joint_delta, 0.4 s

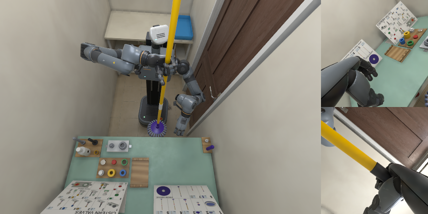R joints 127 67 -83 97 -8 20 51, 471 116 1587, 80 60 -1, -60 80 1, 32, tips 17 -10 123, 24 37 69, 6 39 66, -13 37 60. L joints 31 42 -8 128 44 -103 30, 546 216 1133, 1 0 -100, -98 20 -1, 45, tips 17 -16 123, 26 -77 124, 6 -77 125, -15 -77 121. Torso joints 700. Base. Camera 848 65 2051, -44 1 -90, -9 99 6

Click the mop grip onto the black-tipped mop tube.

R509497494491497510511501t500500500i500499501m500502497r500503497 L504500501500502497502501t500500500i500500500r500500500 T494 B500500500
